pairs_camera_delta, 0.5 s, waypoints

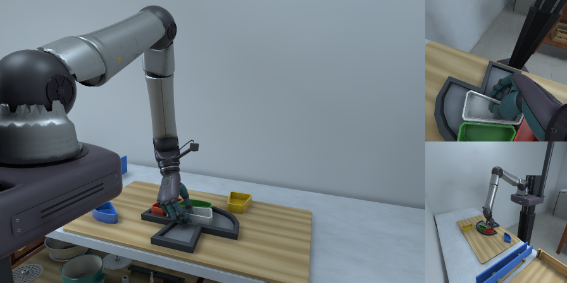R -73 221 924, 46 83 31, -31 48 -82, 17, tips 15 31 125, 24 63 126, 7 62 125, -10 40 66, -22 39 59. Base. Camera 501, 3 -97 -25

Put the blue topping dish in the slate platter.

position x=-35 y=-50 z=-7 rotation rx=-2.4 ry=-1.1 rz=-1.2 grip=+74 thumb thumb_x=+0 thumb_y=-37 thumb_z=+0 index index_x=-1 index_y=+37 index_z=+0 middle middle_x=+0 middle_y=+38 middle_z=+0 ring ring_x=+0 ring_y=+0 ring_z=+0 little little_x=+0 little_y=+0 little_z=+0
